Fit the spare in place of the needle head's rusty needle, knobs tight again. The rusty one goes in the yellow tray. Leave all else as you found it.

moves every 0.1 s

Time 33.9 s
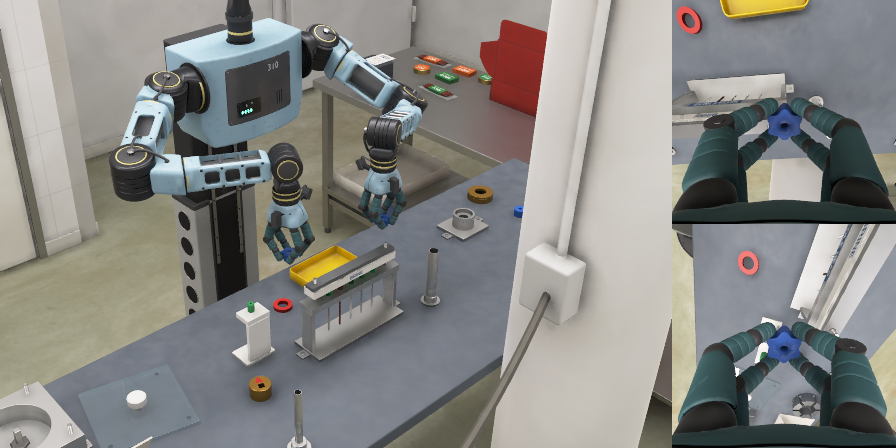C532 R474758639501600499586498449015t519484630i519515631m481513631r481488631e397703629 L528759676501600499582500557011t519514631i519486630m481486631r481515630e546720750

R435506551501509501500t500506498i501487494m501489495r501513494 L493535544501529501500t499492497i501512495m501512495r501489496e515502538
R438515548501510501500i501487495m501489496r501513495 L495548532501527501500i501512495m501512495r501489496
R449533539501510501500i501487495m501490496r501513494 L497558519501524501500i501512495m501512496r501489496
R467554526501510501500 L498563510501521500500i501512495m501512495r501489496
R483570514501510501500 L499565504501518500500
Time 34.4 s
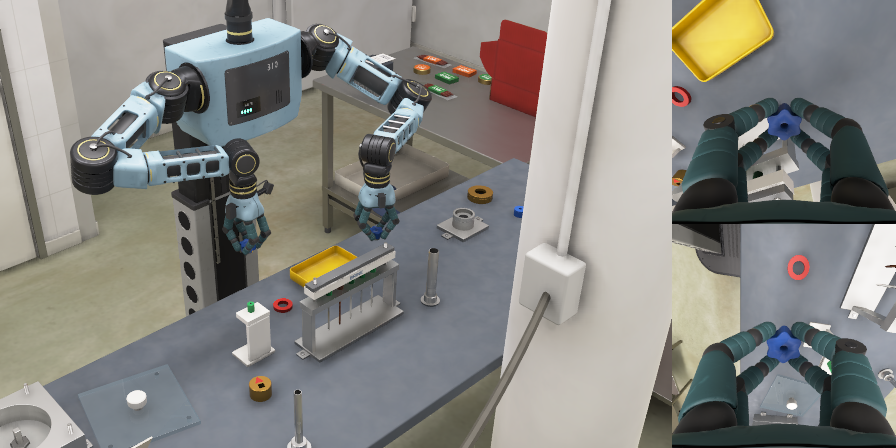C532 R450768657501600499578499438014t519485630i519515630m481512631r481488631e378704634 L526779689500600500598500521011t519514631i519487630m481486631r481515630e549724762

R493578506501510501500 L500564502500517500500
R497579503501509501500 L500560501500515500500
R498576503500508500500 L499554502499514500500
R498566503500507499500 L499544502499511500500
R498551502499505499500 L499532502499508500500
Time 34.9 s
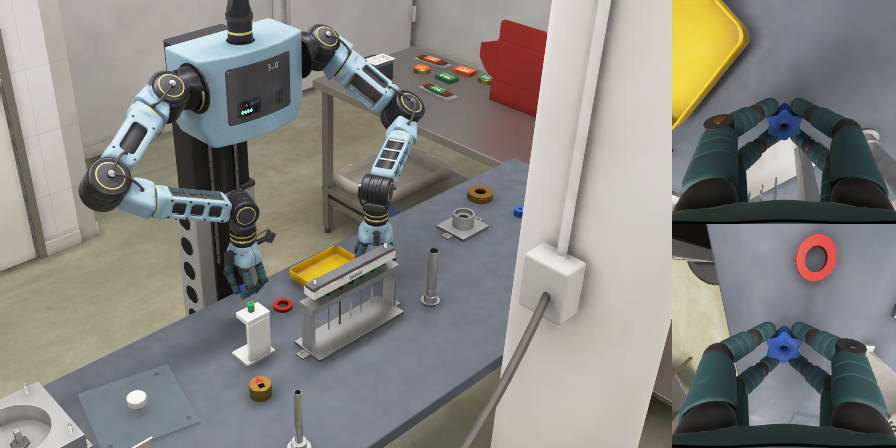C532 R449801658500600500569501428014t519485630i519515630m481512631r481488631e382716636 L526804689500600501600500499011t519514631i519487630m481486631r481515630e544731761

R499535501 L500522501
R500524501 L500516501
R500515501500501500500t500503499i501493497m501495498r501507497 L500511501t500496499i501506498m501506498r501495498
R500508501t500501500i500501500m500501500r500501500 Lt500501500i500501500m500501500r500501500
Rt500498500i500502500m500502500r500498500 Lt500502500i500498500m500498500r500502500
